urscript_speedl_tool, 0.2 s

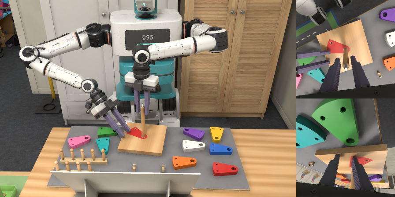R -116 835 1048, 59 71 -39, 56 0 83, 32. L -32 711 1035, 0 100 0, 94 0 -35, 27. Base. Camera 1681, -1 53 85, 100 1 0

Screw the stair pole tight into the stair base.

speedl(in_tool([0.000, 0.000, 0.000, 0.00, 0.00, 0.00]), a=5) # right
rq_move(191) # right
speedl(in_tool([0.003, -0.014, -0.001, 0.00, 0.00, -1.22]), a=5) # left
rq_move(201) # left
set_base([0.000, 0.000, 0.00])
